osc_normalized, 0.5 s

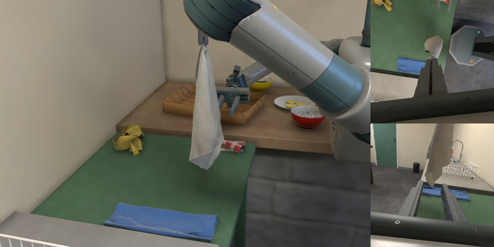R 469 -133 213, 0 100 -8, 100 0 0, 40. L 484 90 504, 5 -17 -98, -96 -29 0, 2. Base. Camera 241 1066 694, 27 -88 -39, -96 -28 -4

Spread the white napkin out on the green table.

[-0.014, 0.122, 0.035, 0.020, 0.005, 0.001, 0.37, 0.056, -0.005, -0.002, -0.005, -0.005, 0.369, 1.00, 0.000, 0.000, 0.000]
